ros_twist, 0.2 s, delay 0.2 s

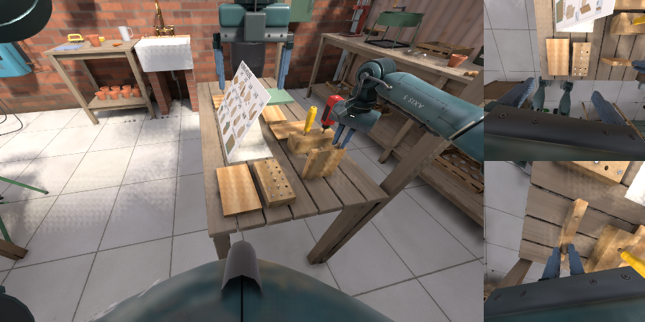R 554 -314 154, 0 1 -100, 71 70 1, 16. L 485 -20 367, 0 0 -100, 0 -100 0, 110. Base. Head 0 44. Camera 112 0 501, 72 0 -70, 0 -100 0

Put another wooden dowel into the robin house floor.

right_twist: {linear: {x: 0.002, y: 0.000, z: 0.038}, angular: {x: 0.00, y: 0.00, z: 0.00}}
right_gripper: {position: 0.016}
left_twist: {linear: {x: 0.000, y: 0.000, z: 0.000}, angular: {x: 0.00, y: 0.00, z: 0.00}}
left_gripper: {position: 0.110}
cmd_vel: {linear: {x: 0.000, y: 0.000}, angular: {z: 0.00}}
head: {pan: 0.00, tilt: 0.00}
